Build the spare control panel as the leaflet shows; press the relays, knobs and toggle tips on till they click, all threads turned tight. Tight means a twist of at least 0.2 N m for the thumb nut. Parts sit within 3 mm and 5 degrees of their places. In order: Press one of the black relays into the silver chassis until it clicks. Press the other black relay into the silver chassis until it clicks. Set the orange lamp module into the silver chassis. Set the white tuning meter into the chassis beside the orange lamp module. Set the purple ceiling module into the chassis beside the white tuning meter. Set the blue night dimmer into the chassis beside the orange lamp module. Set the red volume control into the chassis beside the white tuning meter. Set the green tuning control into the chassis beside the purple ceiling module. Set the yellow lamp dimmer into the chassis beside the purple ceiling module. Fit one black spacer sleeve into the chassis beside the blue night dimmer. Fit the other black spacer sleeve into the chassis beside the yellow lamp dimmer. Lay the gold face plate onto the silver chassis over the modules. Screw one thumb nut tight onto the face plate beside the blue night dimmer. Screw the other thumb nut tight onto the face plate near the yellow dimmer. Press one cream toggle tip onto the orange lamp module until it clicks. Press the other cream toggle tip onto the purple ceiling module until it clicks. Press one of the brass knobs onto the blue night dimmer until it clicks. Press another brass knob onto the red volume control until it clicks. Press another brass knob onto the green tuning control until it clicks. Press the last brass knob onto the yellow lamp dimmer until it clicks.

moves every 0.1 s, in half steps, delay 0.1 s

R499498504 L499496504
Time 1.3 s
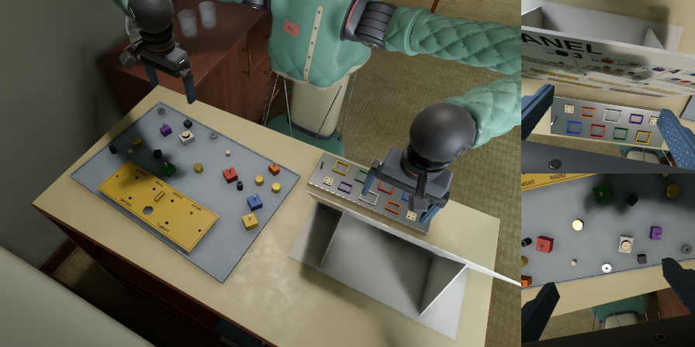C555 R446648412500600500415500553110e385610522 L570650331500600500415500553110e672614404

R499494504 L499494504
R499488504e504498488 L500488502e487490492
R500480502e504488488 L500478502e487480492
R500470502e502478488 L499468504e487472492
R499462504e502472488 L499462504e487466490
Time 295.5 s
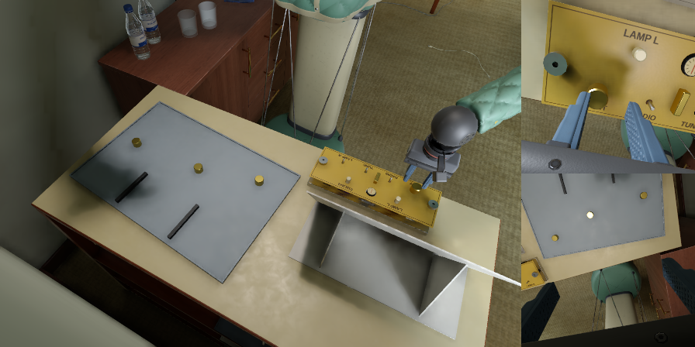C555 R446579412500600500415500553110e384538522 L605689371500600500412500547038e711594429

L401490513
L394494516e434580441
L390496518
L392494516
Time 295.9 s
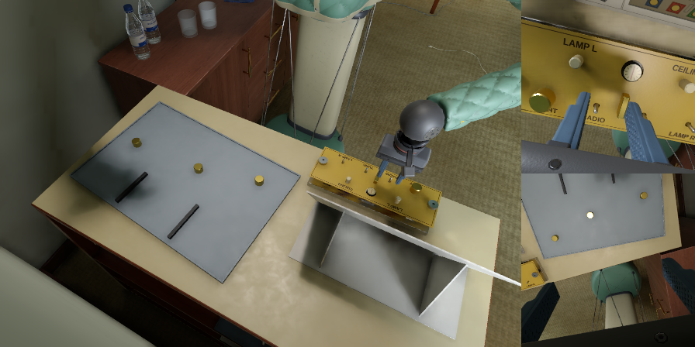C555 R446579412500600500415500553110e384538522 L583687374500600500412500547038e698611417

L390498518
L390498518
L392498516
L390496516
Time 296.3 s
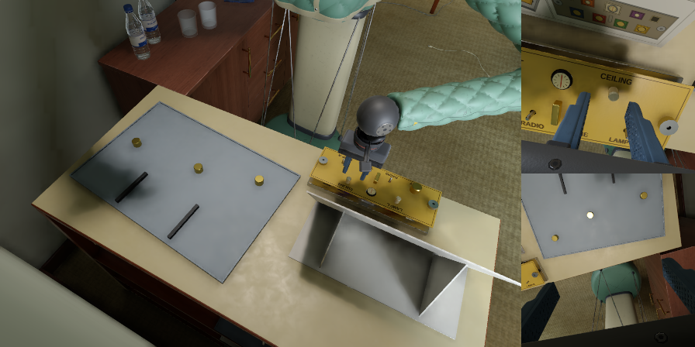C555 R446579412500600500415500553110e384538522 L563687376500600500412500547038e685623410

L392496516e396556454
L392496518e393550456
L388496517e389548459
L390498516
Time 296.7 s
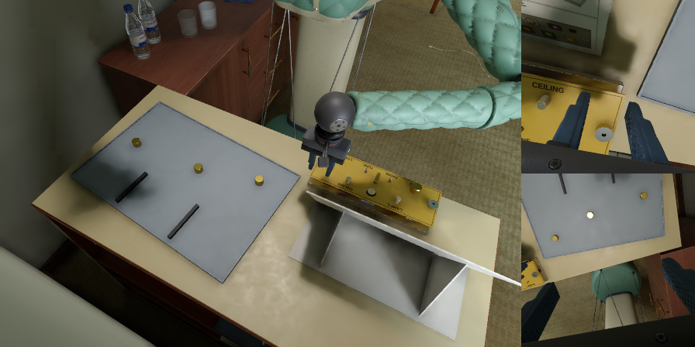C555 R446579412500600500415500553110e385538522 L540687379500600500412500547038e665635400

L392496516
L399498515
L407502514
L417508514
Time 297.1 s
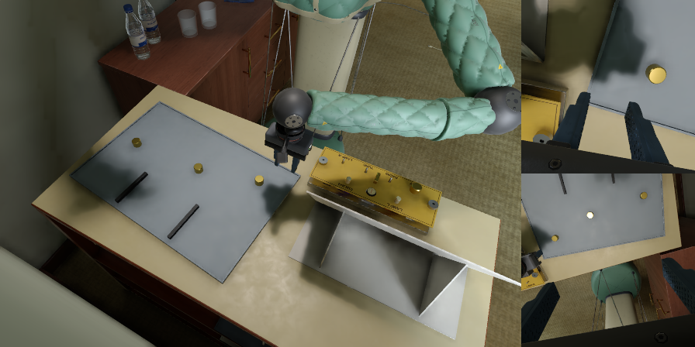C555 R446579412500600500415500553110e385538522 L515687382500600500412500547038e638644394

L438514511
L454522509
L475522506
L487520504
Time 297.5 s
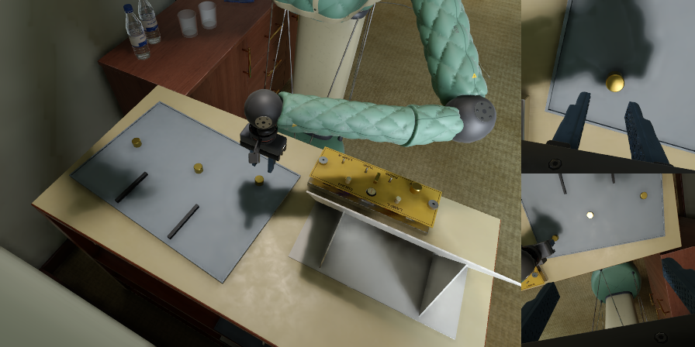C555 R446579412500600500415500553110e385538522 L503691384500600500412500547038e628649393

L496510501
L500502502
hold
hold
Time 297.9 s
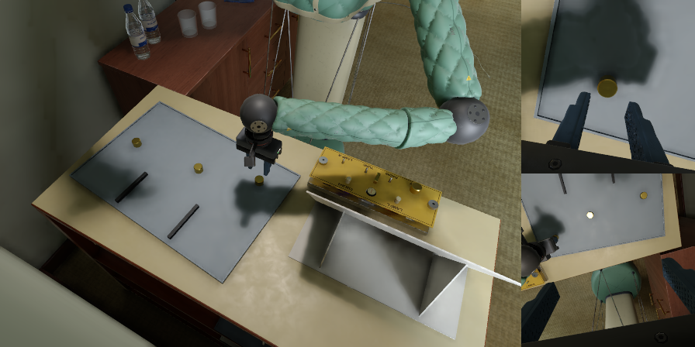C555 R446579412500600500415500553110e385538522 L502694384500600500412500547038e627649393

hold
hold
hold
L502496500
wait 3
L499506504
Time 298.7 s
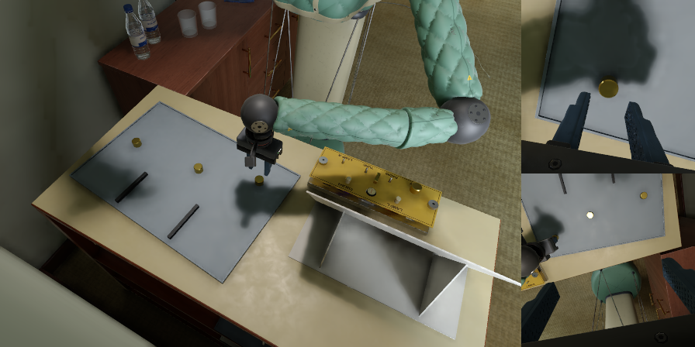C555 R446579412500600500415500553110e385538522 L502694384500600500412500547038e628649393

L499520504
L499538504e491512505
L500552502
L502554502
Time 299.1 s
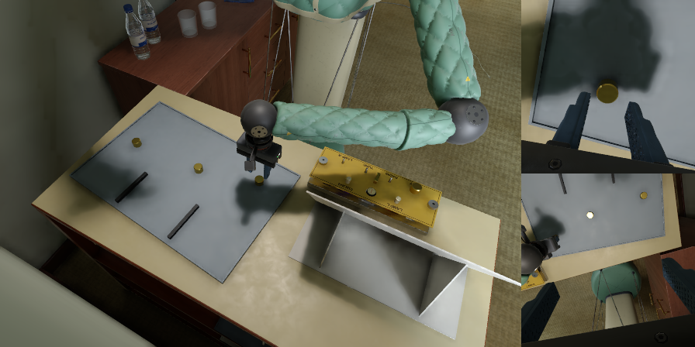C555 R446579412500600500415500553110e385538522 L502701384500600500412500547038e628651395

L502546502
L502528502
L500516502
hold
